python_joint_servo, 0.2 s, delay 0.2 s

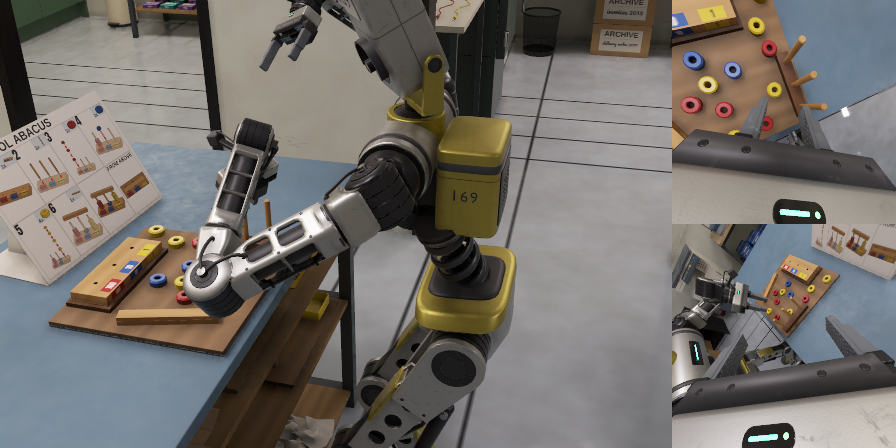R joints 80 74 -44 96 -47 89 -12, 408 -278 357, 19 79 -58, 78 -49 -40, 110. L joints 60 29 -52 130 -119 99 51, 381 34 159, 35 -37 -86, -54 -83 14, 44. Torso joints 375. Base. Camera -242 1321 885, 28 -83 -48, -95 -30 -3
right.servo_j([1.393, 1.298, -0.762, 1.674, -0.821, 1.549, -0.209])
right.gripper.move(0.110)
left.servo_j([1.041, 0.508, -0.905, 2.273, -2.076, 1.731, 0.895])
left.gripper.move(0.044)
torso.move(0.375)
base.move(0.000, 0.000, 0.000)

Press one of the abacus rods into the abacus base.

right.servo_j([1.391, 1.303, -0.762, 1.681, -0.824, 1.540, -0.204])
left.servo_j([1.198, 0.349, -1.163, 2.349, -2.197, 1.749, 1.057])
